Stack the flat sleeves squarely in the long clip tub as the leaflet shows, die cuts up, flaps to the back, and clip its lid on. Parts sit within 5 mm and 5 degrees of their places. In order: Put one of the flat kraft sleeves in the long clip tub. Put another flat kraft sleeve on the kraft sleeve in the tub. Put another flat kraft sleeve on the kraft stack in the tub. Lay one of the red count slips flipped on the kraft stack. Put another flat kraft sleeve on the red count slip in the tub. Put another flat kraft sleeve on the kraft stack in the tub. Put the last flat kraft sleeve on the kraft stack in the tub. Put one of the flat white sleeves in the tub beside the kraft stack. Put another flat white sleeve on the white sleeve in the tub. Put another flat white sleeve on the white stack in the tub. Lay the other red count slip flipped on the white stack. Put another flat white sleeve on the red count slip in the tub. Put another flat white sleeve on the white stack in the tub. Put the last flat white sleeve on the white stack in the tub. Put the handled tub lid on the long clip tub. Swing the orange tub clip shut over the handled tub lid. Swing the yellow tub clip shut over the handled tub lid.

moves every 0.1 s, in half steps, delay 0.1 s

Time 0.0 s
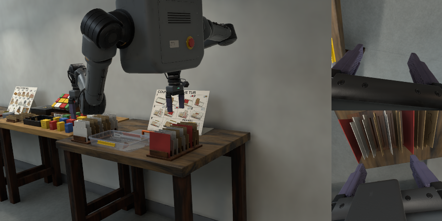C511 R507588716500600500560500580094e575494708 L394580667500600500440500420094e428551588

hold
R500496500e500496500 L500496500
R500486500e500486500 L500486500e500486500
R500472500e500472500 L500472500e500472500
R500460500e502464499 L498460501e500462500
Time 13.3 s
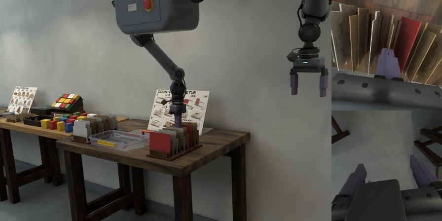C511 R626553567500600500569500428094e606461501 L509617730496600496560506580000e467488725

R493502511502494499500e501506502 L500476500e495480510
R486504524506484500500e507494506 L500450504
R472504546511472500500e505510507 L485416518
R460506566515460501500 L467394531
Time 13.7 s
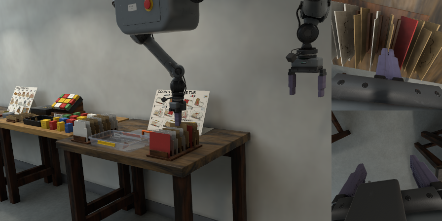C511 R625553569500600502573501432094e606464501 L509611730496600496560506580000e465483727

R454508577520454501500 L436410551502500499500
R452510577520452501500 L404444559507502495500
R451508576520452501500 L376476550515502488500
R450508578520452501500 L361494540527500480500
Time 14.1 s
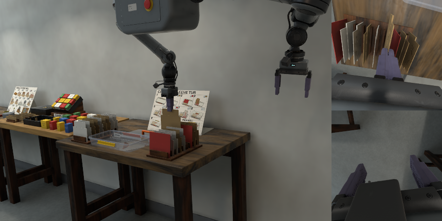C511 R616555585497599514591509460094e605475505 L496593740498600499561502579000e446470730

R451508576520452501500 L353508529533500473500
R451508576520454501500 L351514525536502470500
R454506572517458500500 L358522527536502472500
R458506566517460500500 L369530525535500474500
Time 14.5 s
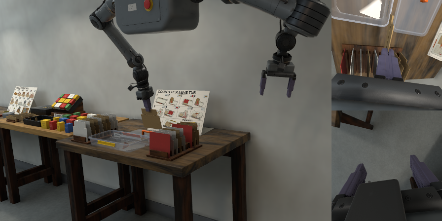C511 R605557602488596526599513498094e604489512 L464593748516596521559474576000e415462719

R461506561517460500500 L385540519533500475500
R460506559515462501500e506528540 L403552508532502476500e532570507
R459506562515462501500e520510544 L424556502530502478500e546602502
R457504567518458502500e529500549 L457546494523502481500e531600484
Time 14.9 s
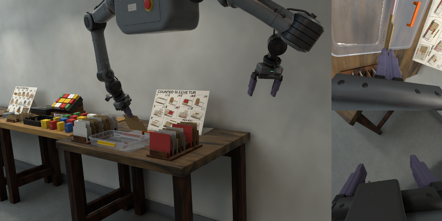C511 R595558616478592533595512530094e605498522 L438602752533584543552446566000e412469716

R452506571520454501500e530500557 L479534484515502488500e514576476
R450506572520452501500e527502562 L492518490509500495500e505540483
R450506574520452501500e515516569 L499506496
R450506574520452501500e506524574
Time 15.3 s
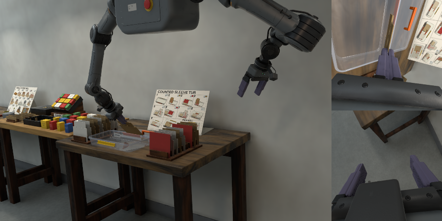C511 R585560632465587535579506562094e611498535 L432609750541575552547433558000e416484713

R448506573520452501500e508514580
R450506572520454501500e505512583
R452506571520454501500e498514588
R448508568519452499500
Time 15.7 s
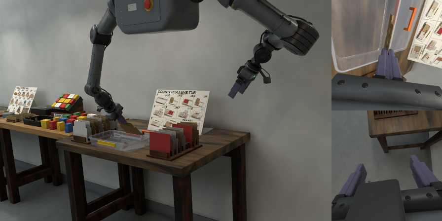C511 R574561648452581533551495586094e612502553 L432610750541575553546433558000e416484713

R449506570521452499500e495498598
R449506570520452501500e497486601
R453506569520454501500e496474604
R454506566519456499500e489470604
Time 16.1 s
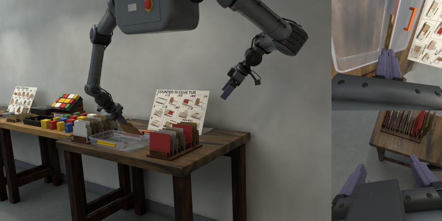C511 R562563664440577524516482597094e611502575 L432610750541575553547433558000e416484713

R458506560517458500500e478474597
R469506543513470500500
R482504526508482499500
R493502511
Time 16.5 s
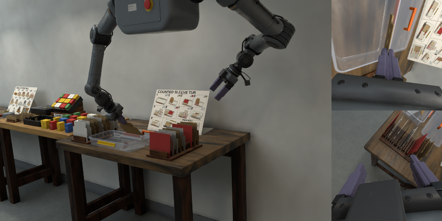C511 R554564676434574515487470594094e608497595 L432609750541574553547433558000e416484713

R497500503500498500500
hold
hold
L501526502
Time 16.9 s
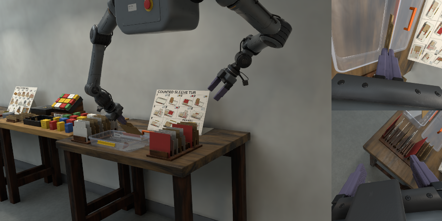C511 R553564678434574513483468593094e606496598 L432610750541575553547433558000e416484713

L501554504e509560471
R502500499 L503566501e508570459
L496560500500500500500e516568458
L499542503e519552470
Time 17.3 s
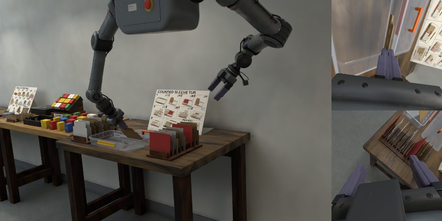C511 R553564678434574513484468593094e606496598 L432619751541574552547433558000e418495707

L500524500500498500526
L500510500
hold
hold
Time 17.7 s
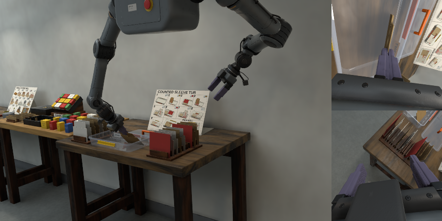C511 R553564678434574513484468593094e606496598 L432625751541574553546433558000e421502703

hold
hold
hold
hold
L489514487
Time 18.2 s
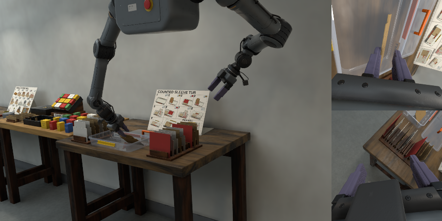C511 R553564678434574513484468593094e606496598 L432625751541574553546433558026e421502703

L480528475
L481538471495500504500
L484540480487500511500
L490538491479500518500
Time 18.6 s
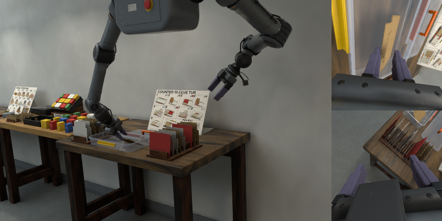C511 R553564678434574513484469593094e606496598 L429631746540576551547435559026e422508697

L494536496472500523500
L497532497468500524500
L496522495468500524500
L493494492480500516500
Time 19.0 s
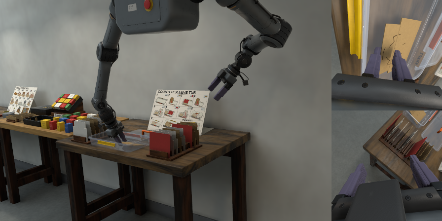C511 R553564678434574513484468593094e606496598 L427639745528589536555455570026e425505703

L492464490492500507496
L506446487492500507500
L538440486488500509500
L575438477486500509506
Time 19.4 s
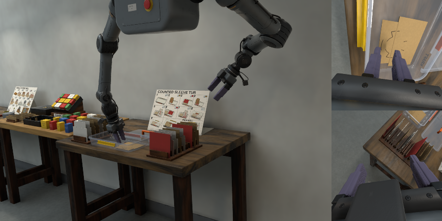C511 R552564678434574513484468593094e606496598 L427633743519595526559468574026e424493712

L600440465484500510500
L615442460484500510500
L621444459486500509500
L623444459484498510500
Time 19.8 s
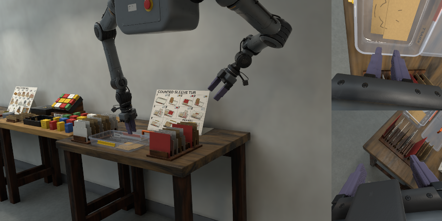C511 R553564678434574513484468593094e606496598 L447619736512598516561480577022e422477719

L623448459484498510500
L623462459486500509500
L621478458485500512500e582522525
L618492461485500512500e600530523
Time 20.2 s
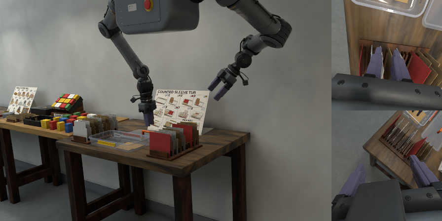C511 R553564678434574513484468593094e606496598 L473609726505600506561493579022e429475724

L611498466488498509500e599532515
L581500472490498508500
L551500481493500505500
L523500492
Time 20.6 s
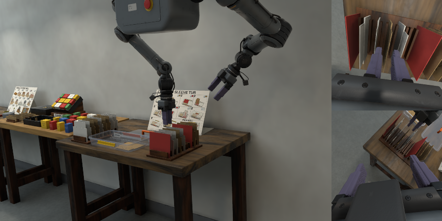C511 R553564678434574513484468593094e606496598 L496607719497600496561504579022e449481727

hold
hold
hold
L499522498
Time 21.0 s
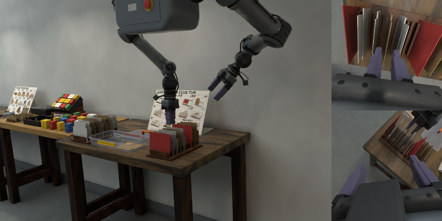C511 R553564678434574513484468593094e606496598 L499607718497600495561506579022e451482727

L499542496501500502500
L500544494
L499534498
L498520501
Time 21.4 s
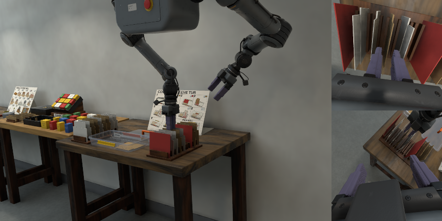C511 R553564678434574513484468593094e606496598 L499615717496600495561506579022e454487725

hold
hold
L501500502500500500478
hold
hold
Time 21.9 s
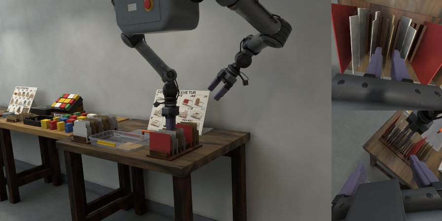C511 R553564678434574513484468593094e606496598 L498617717496600495561506579022e455488725

hold
hold
hold
hold
